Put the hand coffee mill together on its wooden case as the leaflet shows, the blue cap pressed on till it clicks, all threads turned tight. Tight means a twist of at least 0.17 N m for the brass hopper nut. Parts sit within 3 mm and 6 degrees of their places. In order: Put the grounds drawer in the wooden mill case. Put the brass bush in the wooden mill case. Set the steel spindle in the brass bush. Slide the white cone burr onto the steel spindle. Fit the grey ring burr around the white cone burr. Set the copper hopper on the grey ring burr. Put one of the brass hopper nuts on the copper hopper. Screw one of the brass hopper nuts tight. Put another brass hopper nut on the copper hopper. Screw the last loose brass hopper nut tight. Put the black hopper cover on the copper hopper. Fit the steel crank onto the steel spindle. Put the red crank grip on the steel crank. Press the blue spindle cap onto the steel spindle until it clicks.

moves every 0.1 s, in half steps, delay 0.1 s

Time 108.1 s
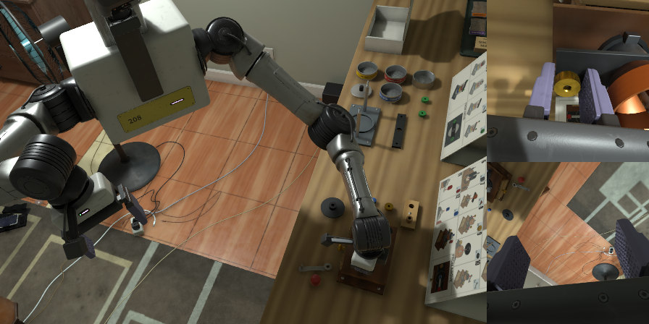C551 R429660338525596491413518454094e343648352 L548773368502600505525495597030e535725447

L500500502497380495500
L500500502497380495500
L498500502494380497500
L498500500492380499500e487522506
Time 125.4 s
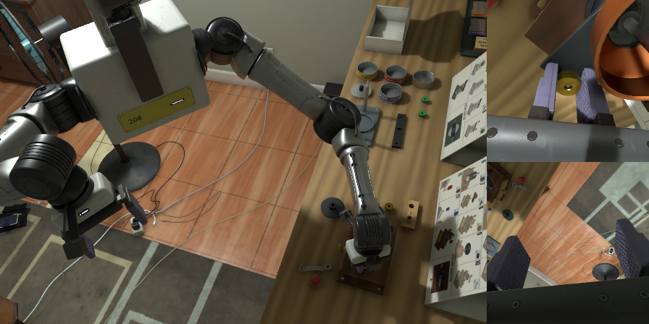C551 R429660338525596491413518454094e343648352 L548773368500600500600500501024e540719449

L500500500500618500500
L500500500500618500500
L500500500500618500500
L500500500500620500500
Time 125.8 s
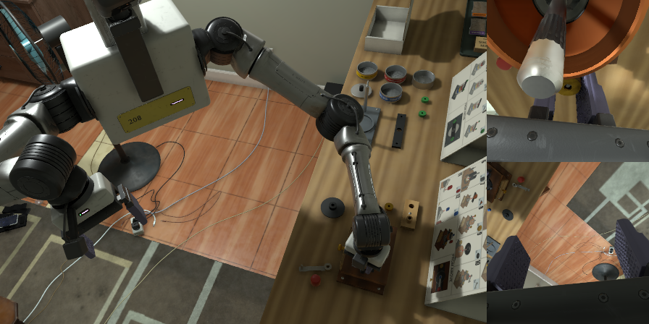C551 R429660338525596491413518454094e343648352 L548773368500600500567500426024e541717449

L502500500500620500500e509482497
L502500500500618500500
L502500500500618500500
L502500500500618500500
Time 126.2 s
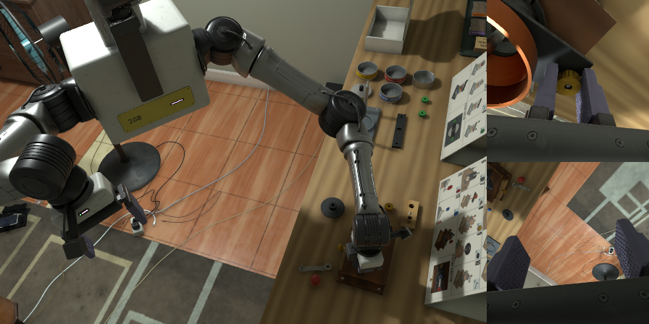C551 R429660338525596491413518454094e343648352 L547773368500600500489500401024e543714449

L502500500500618500500
L502502500500620500500
L500502500500620500500
L500500502500612500500e506486499
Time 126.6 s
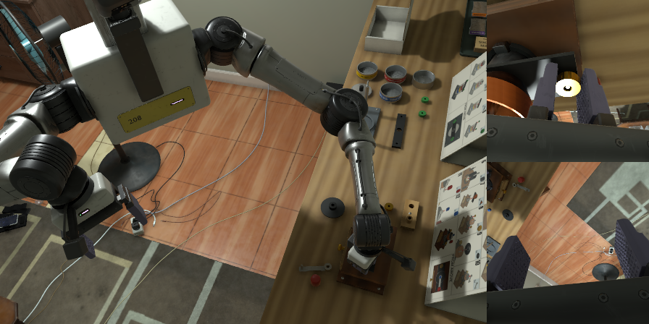C551 R429660338525596491413518454094e343648352 L548773368500600500413500451025e543712449

L502500502500572500500
L502500500500530500500
hold
hold
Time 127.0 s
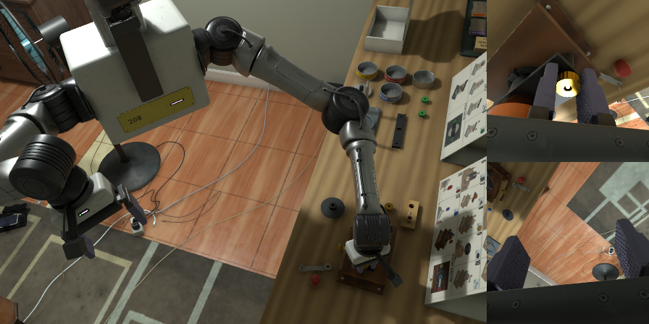C551 R429660338525596491413518454094e343648352 L548773368500600500404500471024e544711448

L500500502500516500500
L502500502500528500500
L502500500500522500500
L502500500500510500500
